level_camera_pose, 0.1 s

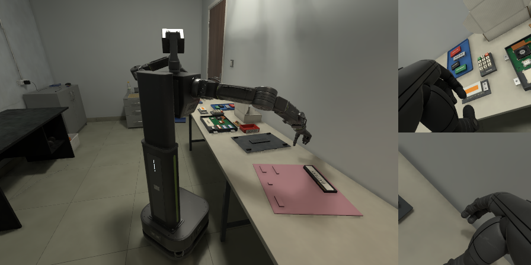R 613 499 970, -2 100 1, 95 1 33, 68, tips 12 -1 105, 20 79 105, 6 79 105, -8 34 55, -18 32 50. L -120 232 1594, -1 100 0, -85 0 -52, 5, tips 15 -27 91, 15 -52 92, 5 -36 62, -8 -33 55, -18 -33 50. Base. Camera 572, 0 41 91, 100 -1 0
R653625493498600501595501533068t500500500i500500500m500500500r500500500l500500500 L470558648499600500415500448005t500500500i500500500m500500500r500500500l500500500 B500500500

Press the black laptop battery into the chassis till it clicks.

R657625490500600500597500522067 L470558648500600500415500448005
